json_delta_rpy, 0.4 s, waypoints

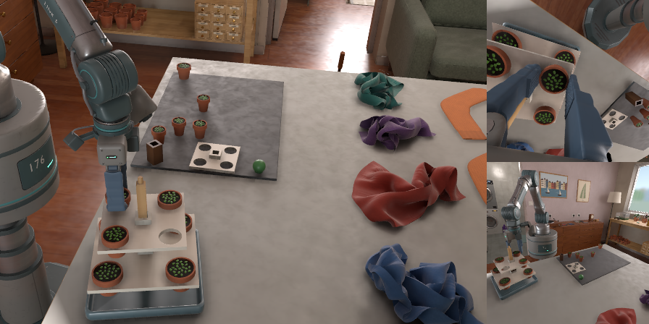R 520 -224 1021, -4 7 -100, -40 91 8, 46. Base. Camera 960 -966 1679, -21 79 -57, 96 29 5

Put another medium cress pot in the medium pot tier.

{"arm": {"position": {"x": -0.1, "y": 0.3, "z": -8.4}, "rotation": {"roll": -0.1, "pitch": -0.1, "yaw": 0.0}, "grip": 0.39}}
